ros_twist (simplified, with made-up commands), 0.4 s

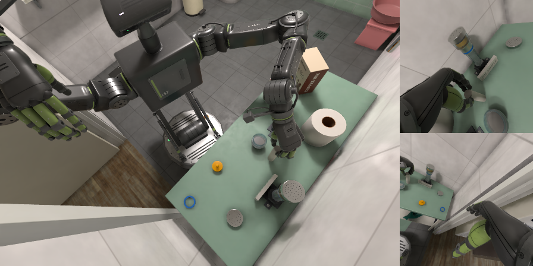R 277 -257 450, 0 0 -100, 100 0 0, 96, tips 15 -12 123, 21 106 124, 4 106 125, -13 107 122, -28 104 102. L 547 173 116, 0 0 -100, -99 12 0, 20, tips 15 -28 125, 24 -62 126, 7 -64 125, -10 -40 66, -22 -39 59. Camera 615 -92 743, -40 10 -91, 52 84 -14

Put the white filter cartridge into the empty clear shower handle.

right_twist: {linear: {x: 0.000, y: 0.000, z: 0.000}, angular: {x: 0.00, y: 0.00, z: 0.00}}
right_gripper: {position: 0.096}
right_thumb: {thumb_x: 0.000, thumb_y: 0.000, thumb_z: 0.000}
right_index: {index_x: 0.000, index_y: 0.000, index_z: 0.000}
right_middle: {middle_x: 0.000, middle_y: 0.000, middle_z: 0.000}
right_ring: {ring_x: 0.000, ring_y: 0.000, ring_z: 0.000}
right_little: {little_x: 0.000, little_y: 0.000, little_z: 0.000}
left_twist: {linear: {x: 0.000, y: 0.000, z: 0.014}, angular: {x: 0.00, y: 0.00, z: 0.00}}
left_gripper: {position: 0.004}
left_thumb: {thumb_x: 0.002, thumb_y: -0.004, thumb_z: 0.001}
left_index: {index_x: 0.000, index_y: 0.005, index_z: -0.001}
left_middle: {middle_x: 0.000, middle_y: 0.004, middle_z: 0.000}
left_ring: {ring_x: 0.000, ring_y: 0.000, ring_z: -0.009}
left_little: {little_x: 0.001, little_y: 0.000, little_z: -0.011}
